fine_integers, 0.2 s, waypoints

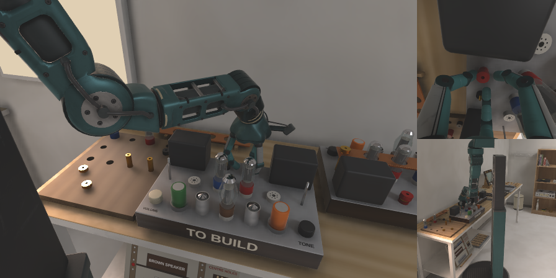R 248 -423 89, 1 -1 -100, -65 76 -1, 33, tips 0 -27 154, 20 12 152, -20 12 152. Base. Camera -251 -203 497, 83 -19 -52, -21 -98 2
24841,-42267,8860,-10870,29401,-158,3289,0,-2733,15350,2038,1176,15247,-2025,1169,15219,0,0,0

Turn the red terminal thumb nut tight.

23155,-43904,8744,-10849,29462,-81,3024,0,-2392,15248,1968,1167,15248,-2053,1143,15214,0,0,0
